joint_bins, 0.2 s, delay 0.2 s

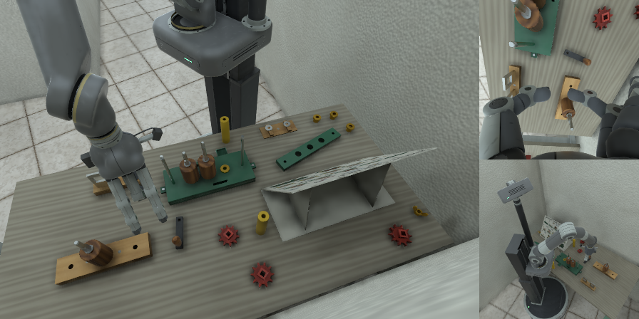R joints 0 36 32 117 -39 38 -26, 488 232 225, 2 6 -100, 37 93 6, 28, tips 0 -27 158, 30 124 157, 0 25 160, -30 125 157. Torso joints 877. Base. Camera 540 627 781, -42 -38 -83, -67 74 0

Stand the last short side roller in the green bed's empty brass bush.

128 145 124 97 128 143 117 47 128 128 128 128 128 128 128 128 128 128 128 128 128 128 128 128
